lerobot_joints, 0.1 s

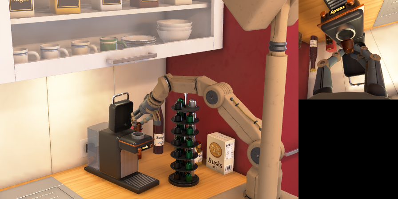R joints -9 44 54 -16 50 -83, 591 80 1164, 63 6 -78, 11 98 17, 16, tips 0 -16 122, 10 18 123, -10 11 121. Torso joints 554. Camera -816 1157 1767, 75 -60 -28, -63 -78 0
{"j1.pos": -9.3, "j2.pos": 43.7, "j3.pos": 54.0, "j4.pos": -16.4, "j5.pos": 50.3, "j6.pos": -82.8, "grip.pos": 15, "thumb_x.pos": 0.0, "thumb_y.pos": -15.5, "thumb_z.pos": 121.8, "index_x.pos": 9.7, "index_y.pos": 18.3, "index_z.pos": 123.3, "middle_x.pos": -9.7, "middle_y.pos": 11.1, "middle_z.pos": 121.1, "t1.pos": 554.1}

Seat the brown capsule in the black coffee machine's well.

{"j1.pos": -9.4, "j2.pos": 44.1, "j3.pos": 54.0, "j4.pos": -16.2, "j5.pos": 49.7, "j6.pos": -82.6, "grip.pos": 1, "thumb_x.pos": 0.0, "thumb_y.pos": -8.3, "thumb_z.pos": 119.4, "index_x.pos": 9.7, "index_y.pos": 7.8, "index_z.pos": 120.3, "middle_x.pos": -9.7, "middle_y.pos": 9.9, "middle_z.pos": 120.7, "t1.pos": 554.1}
